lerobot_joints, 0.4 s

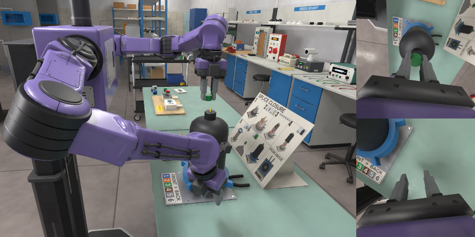R joints 56 85 93 119 63 48 -23, 430 -315 113, 29 28 -91, 71 -71 1, 38. L joints 88 -1 105 78 36 132 120, 456 -96 350, -1 1 -100, 100 2 -1, 24. Torso joints 834. Base. Camera 250 -860 583, 13 92 -38, 99 -13 2
{"right_j1.pos": 56.0, "right_j2.pos": 85.3, "right_j3.pos": 93.4, "right_j4.pos": 118.9, "right_j5.pos": 63.1, "right_j6.pos": 48.2, "right_j7.pos": -22.5, "right_grip.pos": 41, "left_j1.pos": 87.8, "left_j2.pos": -0.7, "left_j3.pos": 105.1, "left_j4.pos": 78.0, "left_j5.pos": 36.2, "left_j6.pos": 132.4, "left_j7.pos": 120.4, "left_grip.pos": 25, "t1.pos": 834.5, "forward.pos": 0.0, "left.pos": 0.0, "turn_left.pos": 0.0}

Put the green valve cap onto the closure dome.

{"right_j1.pos": 56.0, "right_j2.pos": 85.4, "right_j3.pos": 93.4, "right_j4.pos": 118.8, "right_j5.pos": 63.3, "right_j6.pos": 48.1, "right_j7.pos": -22.6, "right_grip.pos": 41, "left_j1.pos": 85.9, "left_j2.pos": -3.7, "left_j3.pos": 104.8, "left_j4.pos": 74.0, "left_j5.pos": 34.7, "left_j6.pos": 129.8, "left_j7.pos": 122.3, "left_grip.pos": 0, "t1.pos": 834.5, "forward.pos": 0.0, "left.pos": 0.0, "turn_left.pos": 0.0}
